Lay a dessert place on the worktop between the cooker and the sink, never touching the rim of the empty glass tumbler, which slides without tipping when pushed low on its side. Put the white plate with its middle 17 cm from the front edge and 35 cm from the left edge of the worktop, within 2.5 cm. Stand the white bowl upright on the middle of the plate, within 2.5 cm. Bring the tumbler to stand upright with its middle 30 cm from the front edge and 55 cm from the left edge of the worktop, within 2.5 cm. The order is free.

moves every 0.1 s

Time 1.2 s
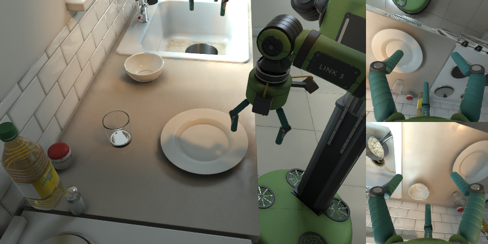C545 R516610482500600500560500420102e560569534 L538629371500600500560500420102e598583337

hold
R498507499500496499500
R496519498500489498500
R494530497501482496500
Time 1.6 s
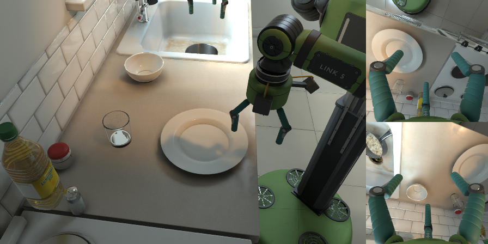C545 R515612481501600500564499423102e558571534 L538629371500600500560500420102e598583337

R492535497501479495500
R492535496501478495500
R492534495501478495500
R494532493501478496500
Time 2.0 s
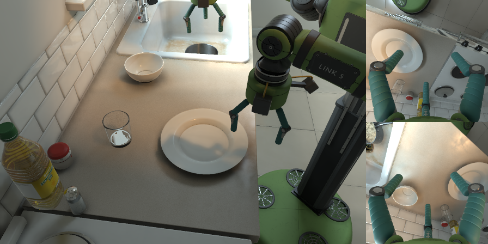C545 R512626480508600503584495446102e552578533 L538629371500600500560500420102e598583337

R494532492501478496500
R495531491501478496500
R495530490501478496500
R496528488501478496500
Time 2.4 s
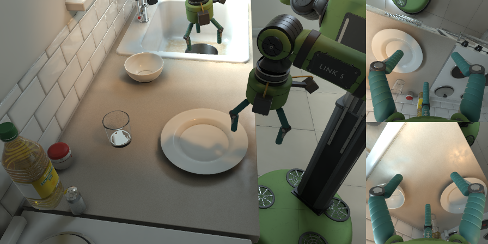C545 R510637476512599507595491471102e544587530 L538629371500600500560500420102e598583337

R496527487501478495500
R497526486501478495500
R497526484501479495500e479550479
R498525483501479496500e482538477
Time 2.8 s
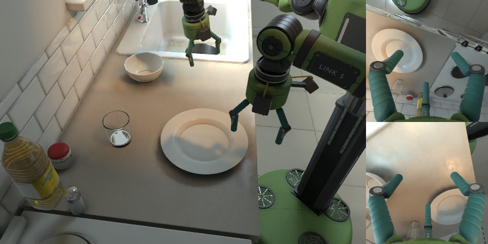C545 R509647471516598511599484498102e536605524 L538629371500600500560500420102e598583337

R499523481501478496500e484526478
R500521480501478496500e485519478
R500520479501478496500e486513479
R500519478500478496500e486510478
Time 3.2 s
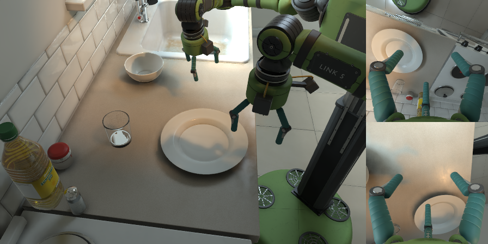C545 R509654464517597517595479524102e530613516 L538629371500600500560500420102e598583337

R501519476500478495500e486509477
R501518475501478495500e486508476
R502516473501478495500e486507474
R502515472501478496500e486506471
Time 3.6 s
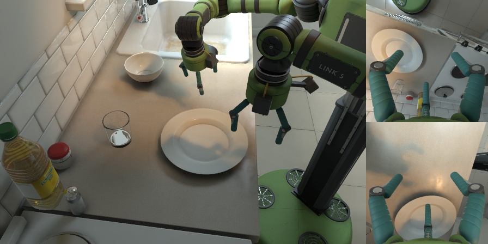C545 R509661455518596523583473549102e525616507 L538629371500600500560500420102e598583337

R503514471500478496500e487506470
R504513470500479496500e488506469
R504512469500479496500e489505468
R505511467501478495500e489504465
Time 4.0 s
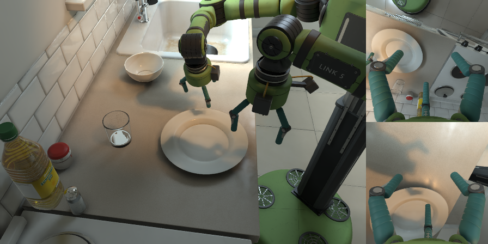C545 R511665444516595528565468569102e520619496 L538629371500600500560500420102e598583337

R505510466501478495500e489499464
R506509464501478495500e489494462
R507507463500478496500e490489462
R507506463500479496500e492489461
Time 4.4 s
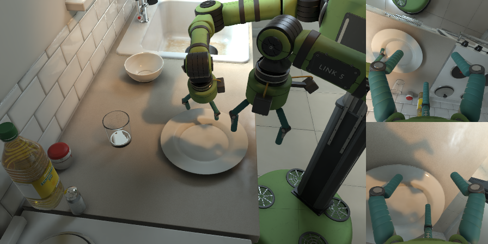C545 R513669431513593534541464584102e517617483 L538629371500600500560500420102e598583337

R507505464500480496500e494487462
R505504473500485497500e496488470
R503502485
hold
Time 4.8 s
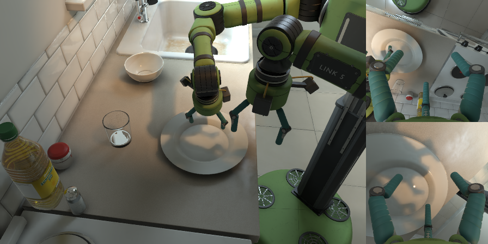C545 R515670422510593536526462589102e515613471 L538629370500600500560500420102e598583337

hold
R500500501500500500500
hold
R500502500
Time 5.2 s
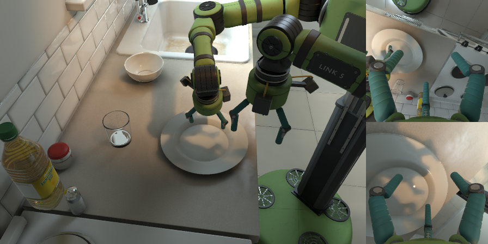C545 R515670422510593536526462589102e515613471 L538629371500600500560500420102e598583337

R501510504e500499504
R502519507e500499507
R502523510e500500507
R502521510
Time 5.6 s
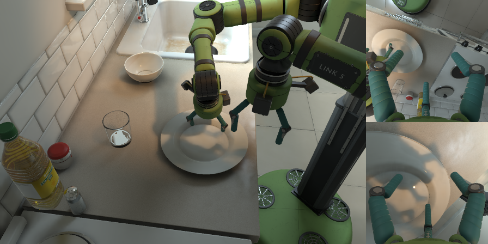C545 R515676425510593536526462589102e515613473 L538629371500600500560500420102e598583337

R501513512
R502506516
R502501525
R502500533
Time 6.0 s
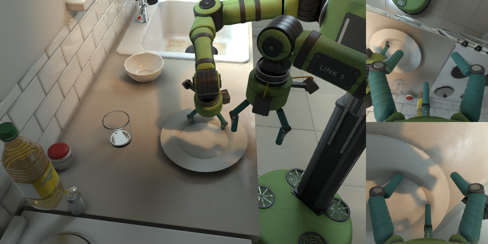C545 R516678431510593536525463589102e515614478 L538629370500600500560500420102e598583337

R502501538
R502501537
R502501531
R501501523
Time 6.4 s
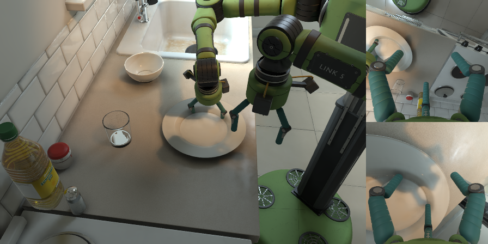C545 R517678443510593536526463589102e517613490 L538629371500600500560500420102e598583337

hold
R500501505
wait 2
R500501502
R500498501
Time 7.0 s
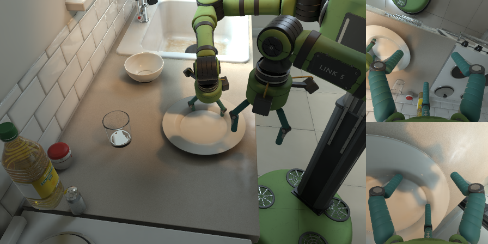C545 R517678445510593536526463589102e518612493 L538629370500600500560500420102e598583337

R499487497
R494475493500499499494
R483467495499495500500
R471468503499490500488
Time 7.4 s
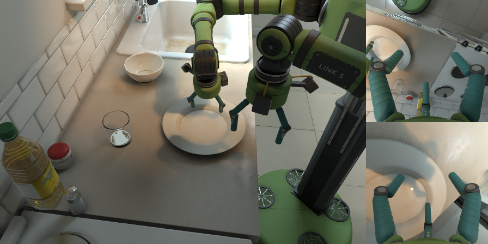C545 R514671443510593536524463590096e517610492 L538629371500600500560500420102e598583337

R459476516499486500500
R452484526499482500490
R448490532499481500500
R447491532499480500490
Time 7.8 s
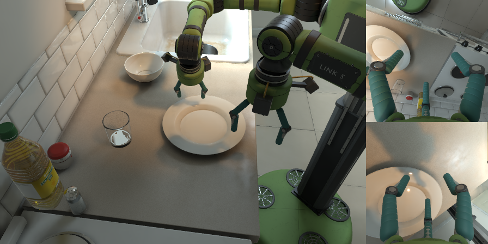C545 R499664451503593536505464593078e518606497 L538629371500600500560500420102e598583337

R447491531499480500500
R447491530499479501491e505489514
R447490531498479501500e504491511
R449490530498480501494e504492510
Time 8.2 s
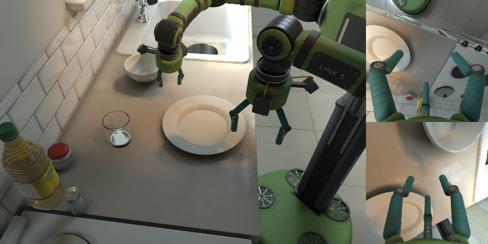C545 R480661462494594534482466592061e520603502 L538629370500600500560500420102e598583337

R455492527499482500500
R464494521499486501500
R478497512500491501500
hold
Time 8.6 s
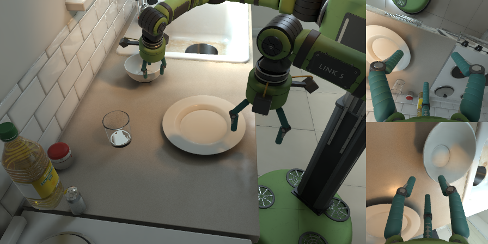C545 R466659470488594531465467588055e521602503 L538629371500600500560500420102e598583337

R498499500
hold
hold
R499510503
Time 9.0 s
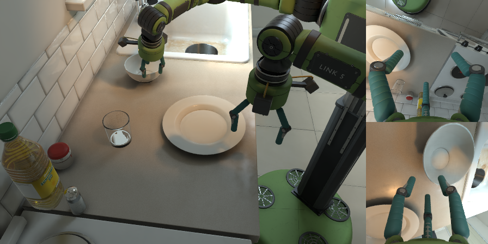C545 R465658471487594531464467587055e521602503 L538629371500600500560500420102e598583337

R497519506
R497529510
R496530510
R497527510
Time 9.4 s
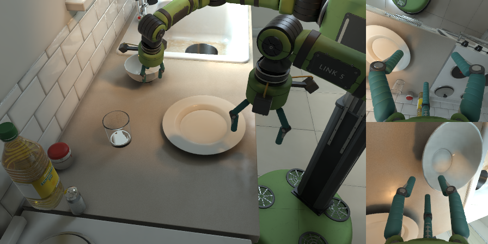C545 R464667473487594531464467587055e521604504 L538629371500600500560500420102e598583337

R497521507
R499512504
hold
hold
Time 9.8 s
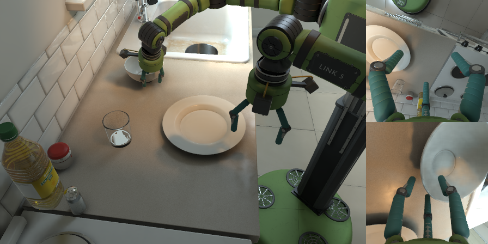C545 R464672475487594531464467587055e522606504 L538629371500600500560500420102e598583337

R500500500500500500460
R499500500500500500460
R499500500500500500460
R500500500500500500461
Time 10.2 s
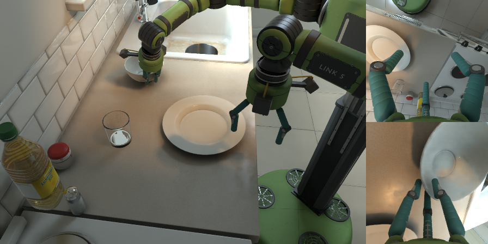C545 R464672475487594531464467587016e521606504 L538629371500600500560500420102e598583337

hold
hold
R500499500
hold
